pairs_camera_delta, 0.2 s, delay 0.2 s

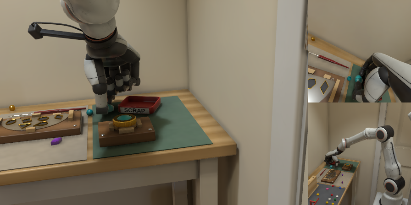R -107 17 843, 6 94 33, 8 -34 94, 12, tips 25 42 155, 25 88 157, 9 62 99, -14 57 89, -30 57 80. Camera 289, -6 -94 -33

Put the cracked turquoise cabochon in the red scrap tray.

position x=-2 y=-30 z=-11 grip=-12 thumb thumb_x=+1 thumb_y=+5 thumb_z=-2 index index_x=+1 index_y=-4 index_z=-2 middle middle_x=+0 middle_y=+0 middle_z=-6 ring ring_x=+0 ring_y=+1 ring_z=-6 little little_x=+0 little_y=+1 little_z=-4
